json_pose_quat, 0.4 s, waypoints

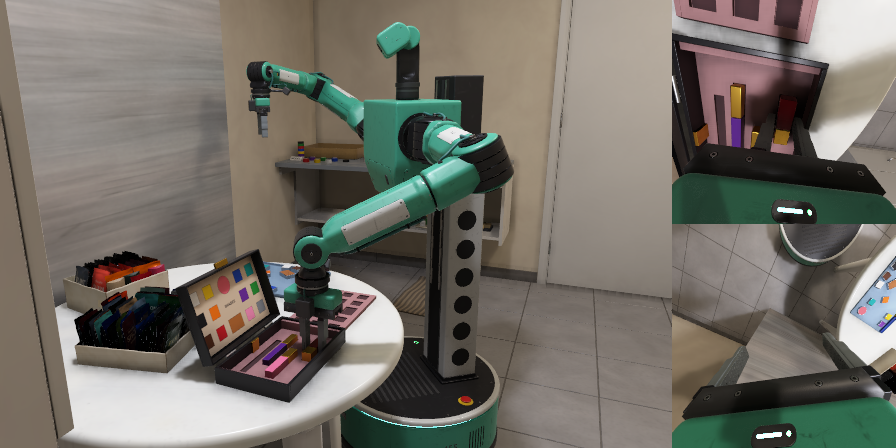R 468 -338 1107, 0 0 -100, 0 100 0, 110. L 481 599 749, 0 0 -100, -78 63 0, 26. Base. Camera 665 1563 1258, -23 -94 -25, -97 24 -1
{"right": {"position": [0.468, -0.338, 1.107], "rotation": [0.001, 0.000, -1.000, 0.000], "gripper": 0.110}, "left": {"position": [0.481, 0.599, 0.749], "rotation": [0.000, 0.432, -0.902, -0.001], "gripper": 0.026}, "base": [0.000, 0.000, 0.000]}

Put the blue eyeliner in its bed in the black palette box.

{"right": {"position": [0.467, -0.338, 1.107], "rotation": [0.001, 0.000, -1.000, -0.001]}, "left": {"position": [0.480, 0.581, 0.773], "rotation": [0.000, 0.440, -0.898, 0.000]}}
